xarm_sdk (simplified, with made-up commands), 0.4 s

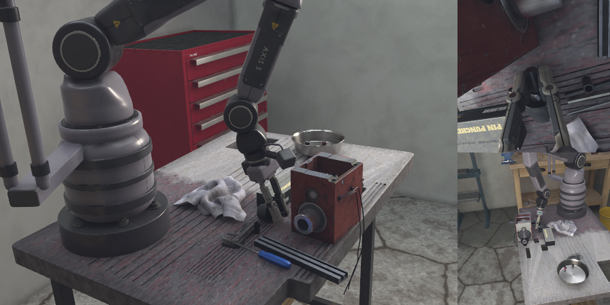R 308 3 30, 31 0 -95, -57 -80 -18, 9. Camera 289 -806 441, -8 94 -34, 100 6 -6
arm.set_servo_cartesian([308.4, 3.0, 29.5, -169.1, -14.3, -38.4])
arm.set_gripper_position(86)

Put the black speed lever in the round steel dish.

arm.set_servo_cartesian([308.8, 6.8, 56.4, -169.8, -12.9, -38.3])
arm.set_gripper_position(0)
